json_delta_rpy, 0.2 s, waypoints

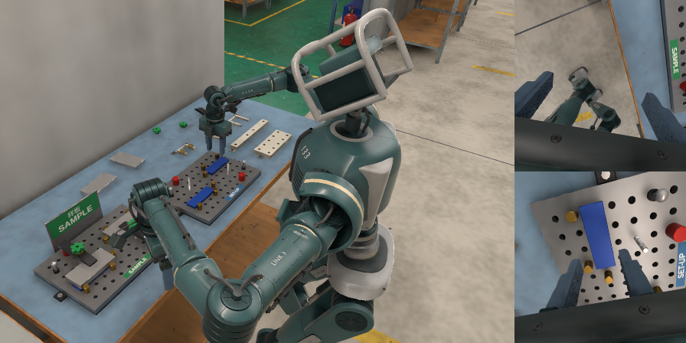R 497 -264 105, -1 0 -100, -98 21 1, 45. L 373 349 195, 0 0 -100, 72 -70 0, 110. Base. Camera -1 888 941, 23 -77 -60, -95 -31 5

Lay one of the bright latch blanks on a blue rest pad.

{"right": {"rotation": {"roll": -0.2, "pitch": 0.3, "yaw": 0.5}}, "left": {"position": {"x": -0.2, "y": 0.0, "z": -0.3}, "rotation": {"roll": -0.1, "pitch": 0.1, "yaw": -0.1}}, "base": {"forward": -3.0, "left": -7.7, "turn_left": 2.2}}
